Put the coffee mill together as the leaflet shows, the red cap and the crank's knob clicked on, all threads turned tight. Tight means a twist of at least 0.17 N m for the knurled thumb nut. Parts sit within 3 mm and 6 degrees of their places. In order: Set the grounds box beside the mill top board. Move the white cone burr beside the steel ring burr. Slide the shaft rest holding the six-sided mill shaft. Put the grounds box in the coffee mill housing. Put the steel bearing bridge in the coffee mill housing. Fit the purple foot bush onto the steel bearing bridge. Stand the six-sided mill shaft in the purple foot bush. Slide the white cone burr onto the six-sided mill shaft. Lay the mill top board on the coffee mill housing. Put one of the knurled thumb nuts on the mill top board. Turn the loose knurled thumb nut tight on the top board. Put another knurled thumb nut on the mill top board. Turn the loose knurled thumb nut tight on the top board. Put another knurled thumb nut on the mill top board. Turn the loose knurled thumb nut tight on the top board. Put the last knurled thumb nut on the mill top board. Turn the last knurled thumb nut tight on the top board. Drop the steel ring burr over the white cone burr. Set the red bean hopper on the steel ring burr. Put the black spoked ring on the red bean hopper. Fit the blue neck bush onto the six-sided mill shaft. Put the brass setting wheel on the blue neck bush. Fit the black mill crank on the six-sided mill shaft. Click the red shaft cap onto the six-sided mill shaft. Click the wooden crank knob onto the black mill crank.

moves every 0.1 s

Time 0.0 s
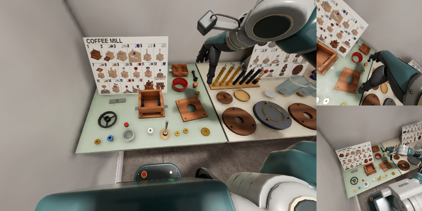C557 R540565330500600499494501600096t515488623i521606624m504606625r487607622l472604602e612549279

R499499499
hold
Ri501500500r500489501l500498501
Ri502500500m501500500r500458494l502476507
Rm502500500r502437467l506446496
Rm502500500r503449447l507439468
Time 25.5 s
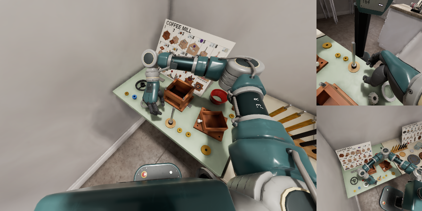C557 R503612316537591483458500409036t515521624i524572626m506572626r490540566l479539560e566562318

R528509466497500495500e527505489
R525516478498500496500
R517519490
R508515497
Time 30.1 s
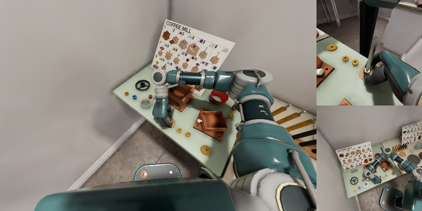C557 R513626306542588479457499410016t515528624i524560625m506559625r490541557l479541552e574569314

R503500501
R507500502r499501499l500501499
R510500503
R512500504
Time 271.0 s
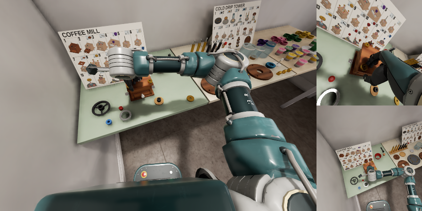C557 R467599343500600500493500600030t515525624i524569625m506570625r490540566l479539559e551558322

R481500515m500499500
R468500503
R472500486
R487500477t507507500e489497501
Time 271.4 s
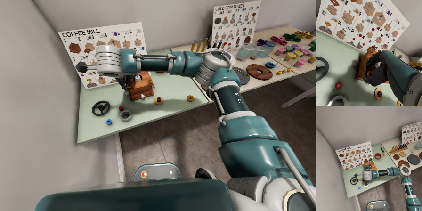C557 R458599343500600500493501600030t514523625i524569625m506569625r490540566l479539559e543558323

R517500482t503503500e516499498
R537499496t501501500e536502496
R530500513e529501497
R507501520m499495499
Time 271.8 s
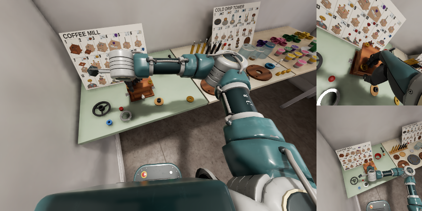C557 R467599343500600500493500600029t516525625i524570625m506569625r490540566l479539559e551558322

R481499516m500499500
R467498503
R472500485
R487500477t507507499
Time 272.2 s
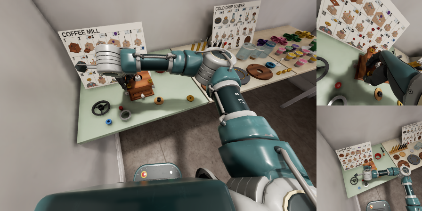C557 R458598343501600500493500600030t515524625i524569625m506569625r490540566l479539559e543557323

R517500482
R536499496t500501500e536499496
R530501513
R507501520m499495499
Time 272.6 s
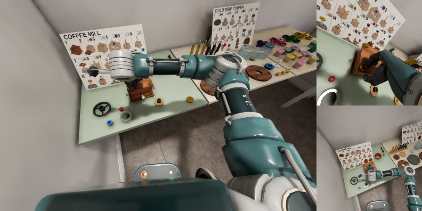C557 R467601343500600500493500600029t515525624i524569625m507569625r490540566l479539559e551560322

R481502515t500499500
R468499503m500499500
R472499486m500501500
R487499477t507507500m500501500
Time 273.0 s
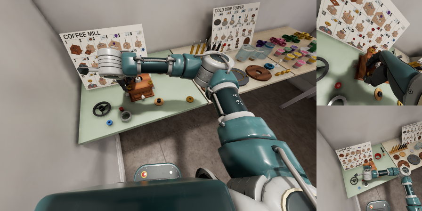C557 R458601343500600500493501600031t515523624i524569625m506569625r490540566l479539559e543560322

R517500482t502504500e515500499
R537499496t500501500e535499497
R530500513m499496499e528500497
R509500521m499495499e509499499
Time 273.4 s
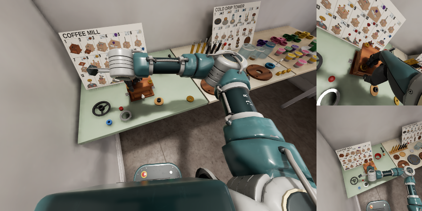C557 R467600343500600500493500600030t515525624i524569625m506570625r490540566l479539559e551559322

R496500517m500499500
hold
hold
hold
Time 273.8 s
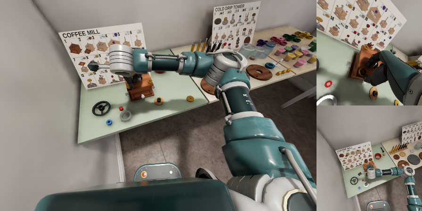C557 R466599347500600500493500600030t514524625i524569625m506569625r490540566l479539559e551558322

R484500498e485496501
R470500495
R471500484t504502500
R486501476t509508500
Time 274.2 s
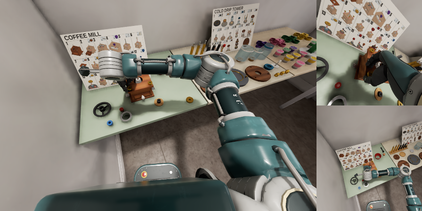C557 R458602343500600500493500600030t514523625i524569625m506569625r490540566l479539559e543560322

R516499482t503504500
R537499496t500501500
R530500513e528499497
R507500520t499499500m499495499e506498499
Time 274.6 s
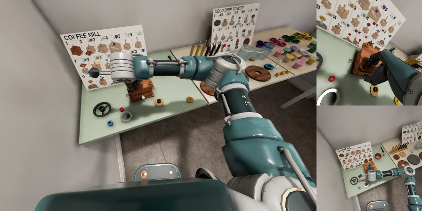C557 R467602342500600500493500600030t516525625i524571625m506570626r490540566l479539559e551561321

R480499516e482497503
R468500503e469499503
R472500486e473501502
R487499477t507507499m500501500e489499501
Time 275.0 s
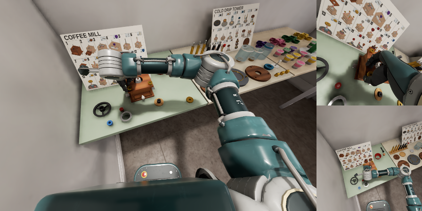C557 R458602343500600500493500600030t514523625i524569625m506568625r490540566l479539559e543559322

R517501482
R537499496t500501500
R530499513m500496499
R507500520m500495499
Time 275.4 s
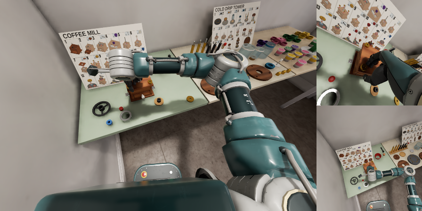C557 R467600343500600500493500600030t515525624i524569625m506570626r490540566l479539559e551558322

R481500515m500499500
R468500502
R472500486e475497502
R487500478t507507499
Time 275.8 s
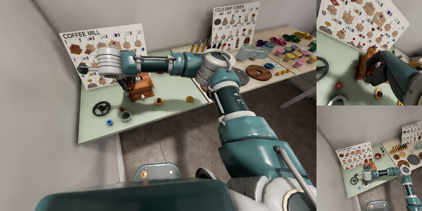C557 R458601343500600500493500600030t514524625i524569625m506569626r490540566l479539559e543559322

R516500482
R537500495t501501500
R530500512
R507500521t499499500m500495498
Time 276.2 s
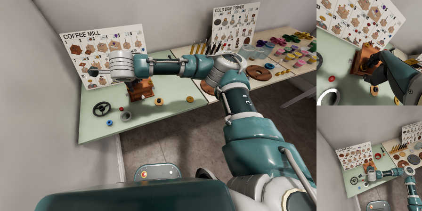C557 R467601343500600500493500600029t516525624i524570625m506569626r490540566l479539559e551559322

R480499516m500499499
R468500503e471496503
R472499485
R487499477t508507500
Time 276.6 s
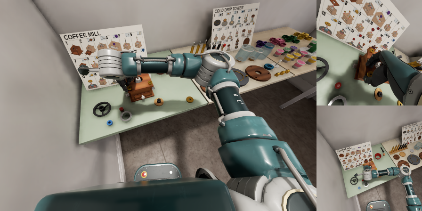C557 R458601343500600500493500600031t514523624i524569625m506569625r490540566l479539559e543559322

R516500482t503504500
R537499496t501501500
R530500513
R507500520m499495499
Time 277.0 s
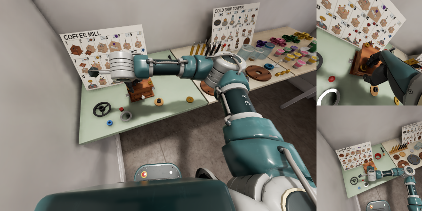C557 R467601343500600500493500600029t516525624i524570625m506569625r490540566l479539559e551560322

R480500516m500499500
R468500503t499500500e469497503
R472500486e473497502
R488499477t507508500e490497501
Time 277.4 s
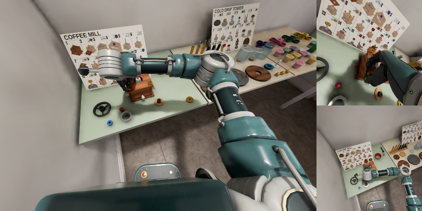C557 R458602344500600499493501600031t513522624i524569625m506569625r490540566l479539559e543560323

R517500482t502503500
R537499496
R530500513
R507500520m499495499
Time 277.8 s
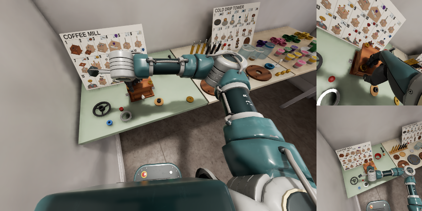C557 R467601342500600500493500600030t515525624i524571625m506570625r490540566l479539559e551559322

R480500515m500499500
R467500502
R472500486
R487500478t507507499e489497501
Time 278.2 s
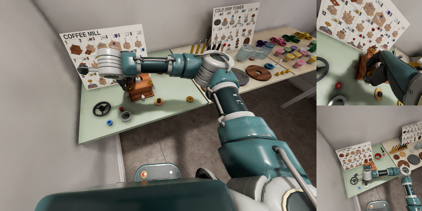C557 R458601343500600499493501600030t514524625i524569625m506568625r490540566l479539559e543559322

R517500482t502503500e517497499
R537499496e536501496
R530500513t500499500e529502497
R509501521m499495499
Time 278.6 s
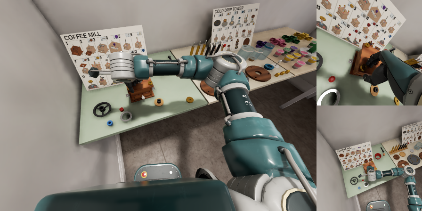C557 R467601343500600500493500600029t515525624i524569625m507569625r490540566l479539559e551559322

R496500517m500499500
hold
Rt500501500
hold
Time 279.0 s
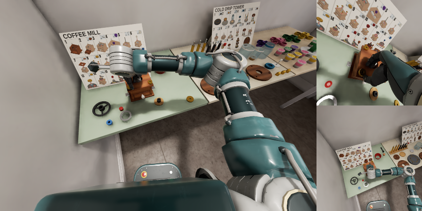C557 R466600347500600500493500600030t514523624i524569625m507568625r490540566l479539559e551558322

R497500499
R484500498t501502500
R471500495e472497502
R472500484t506503500e475496502
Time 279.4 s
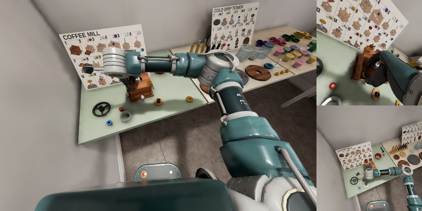C557 R459602345501600499493501600035t505519624i524569625m507568625r490540566l479539559e545560322

R484499475t514507501e488498501
R515501482t507505500
R536498497t501501500
R530500513t498499500
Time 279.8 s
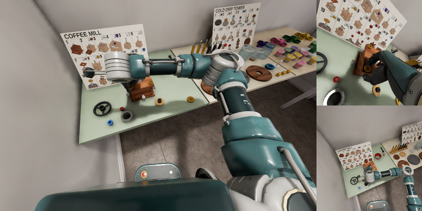C557 R464601341500600500493500600031t517526625i525571626m507573627r490540566l479539559e550559322

R507501520m499495498
R481500515
R468500503
R472499486m500501500e475496502
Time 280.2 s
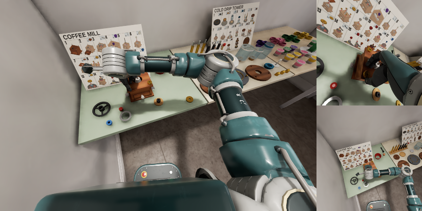C557 R459601345500600499493501600034t510519625i524569625m506568625r490540566l479539559e545559322

R486499477t511507500e489497501
R516500482
R537500496t501501499
R530499513t499500500
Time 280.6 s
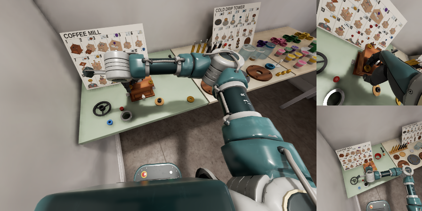C557 R464600340500600500493500600032t516525624i525571626m507573626r490540566l479539559e549558322

R507500521m499495499
R481500516
R468500503
R472500485e475496502
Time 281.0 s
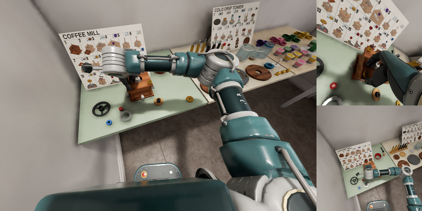C557 R461600346501600499493501600036t506518624i524569625m506568625r490540566l479539559e545559322

R486499476t511508500e486498500
R516499482m500501500e516499499
R535500495t501501499
R523502506t499500500
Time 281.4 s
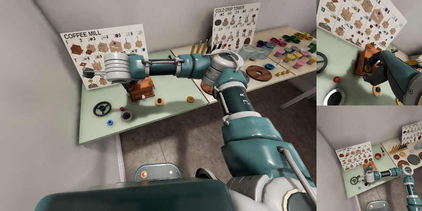C557 R466601341500600500493500600032t516525624i525573626m506571625r490540566l479539559e549558322

R497501509m500495499
R486501506
R491501502
hold
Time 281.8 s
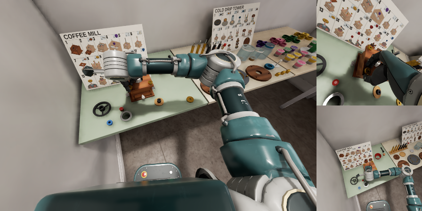C557 R462601343500600500493500600029t515525624i524569625m506569625r490540566l479539559e547559322

hold
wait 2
Rt500503500i500498500m500498500
R500499499t500505500i500496500m500496500
Ri500496500m500496500
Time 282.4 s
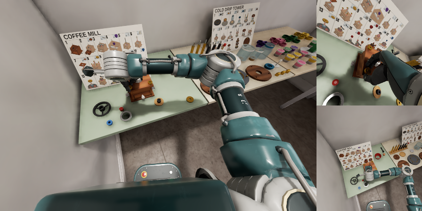C557 R462601343500600500493500600026t515526624i524568625m506567625r490540566l479539559e547559322

Rt500505500i500496500m500496500
Rt500500499i500496500m500496500
Ri500496500m500498500
Rt500499500i500496500m500501500
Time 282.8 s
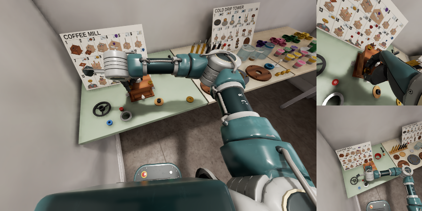C557 R463601343500600500493500600020t515528624i524562625m506563625r490540566l479539559e547559322

Ri500495500
R499500499500502500500t500508499i499497499m500496499
R499500499500513500500t502519494i498492497m499490496r500500497l500501498e488497501
R498500499500526500500t501517495i498493497m499491497l501500497e477485502
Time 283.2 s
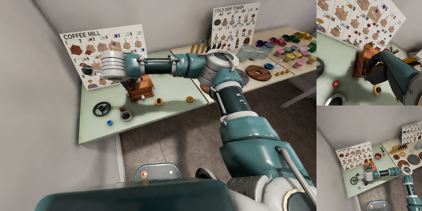C557 R462602343500600500505500600016t514530624i524560625m506562625r490541564l479539558e545559322

R498500499500533499500t502519494i498491497m499491497r500500497l501500497
R498499500500534499500t505521493i498490496m500490496r500500497l501500497
R499499500500534499500t508525490i498488495m500487494r500500497
R499500500500534500500t511528489i498487495m500485493r500500497l500500498
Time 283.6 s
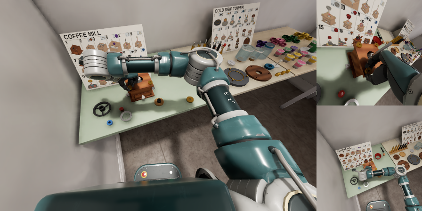C557 R462602343501600500550500586015t508531623i524558624m507563625r490540561l479539555e533557322

R500499500500534500500t513531487i497486495m499483492r500500497l500500498
R500499500501532500500t515532486i496486494m498482491l500500498e474439493
R501499499500521499500t510534485i496486494m498478490r500501498l500501498
Rt507532486i497488495
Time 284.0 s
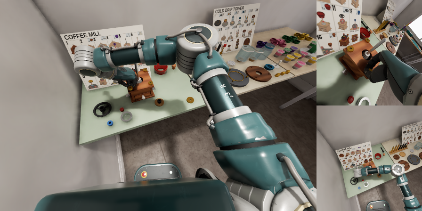C557 R463602345501600501578499562000t523548618i522553623m506561625r491541558l479540552e523542320

Rt497521490i499489496m500481492r499501498l500501499
Ri499486494m498482492r499501499l500501499
Ri498485494m498484492
R498499497t494506497i497491496m499490494r500500501l500500501
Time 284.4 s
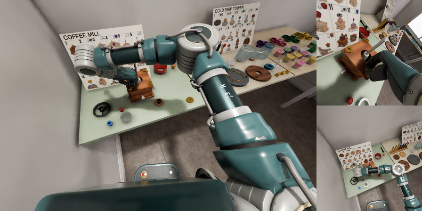C557 R463602344501600500578499562000t524550618i524556625m505558625r490542557l478541551e523542319

R498499500t492488504i499503500m501502499r500499504l500499503
R497498500t491476506i501512500m500511500r500499508l501498507
R497496499t492475506i501512500m501513501r500499507
R498493497t492475505
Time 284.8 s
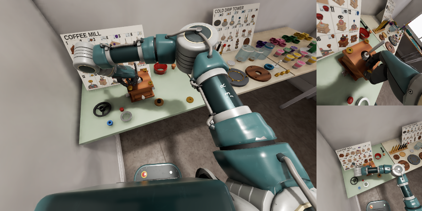C557 R462600346501600500578499562016t520535622i524566625m506566625r490540564l479539558e523542320

R500490498t493482503m500504501r500500502l500500502
R500491500t498495500
Rt500501500r500500501
Rt501504500m500499500
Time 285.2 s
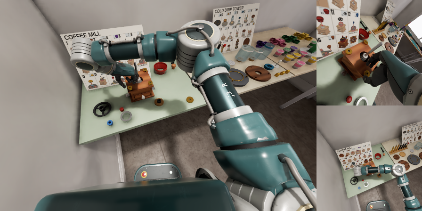C557 R462598346501600499578500563032t514522624i524569625m506570626r490540566l479539559e523541320

hold
hold
R500501498
R500502499
R500502499
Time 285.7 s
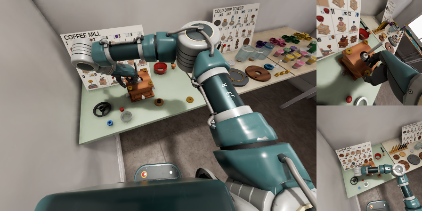C557 R462598346501600500578500563031t514524625i524569625m506570625r490540566l479539559e523541320

hold
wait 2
R500501498t501501500m500499500
R501502497
hold
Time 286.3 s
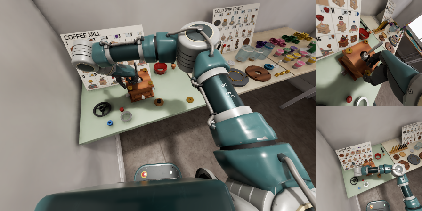C557 R462599345501600500578500563030t515524625i524569625m506569625r490540566l479539559e523541320

R500501498500497500500
R501503495501483500500e514492501
R503505492501467500500e526480500
R504504493500457501500e535480500
